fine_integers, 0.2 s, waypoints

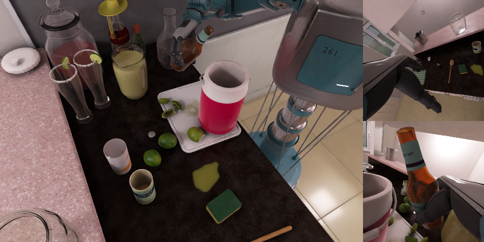R 314 -473 241, 48 30 -82, 85 -40 34, 46, tips 14 9 125, 21 67 125, 5 73 125. L 410 -11 595, 0 0 -100, -100 0 0, 96, tips 15 12 123, 21 -106 124, 4 -106 125. Camera 924 -229 808, -54 -22 -81, -40 91 2
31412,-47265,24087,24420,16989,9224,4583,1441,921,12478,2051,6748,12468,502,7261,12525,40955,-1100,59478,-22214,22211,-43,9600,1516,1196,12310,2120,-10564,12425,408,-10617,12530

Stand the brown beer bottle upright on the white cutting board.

29485,-47074,22720,25519,16519,9979,3095,1552,2698,12399,1988,5324,12072,409,6480,12270,40964,-1094,59477,-22212,22209,-49,9600,1516,1196,12310,2120,-10564,12425,408,-10617,12530
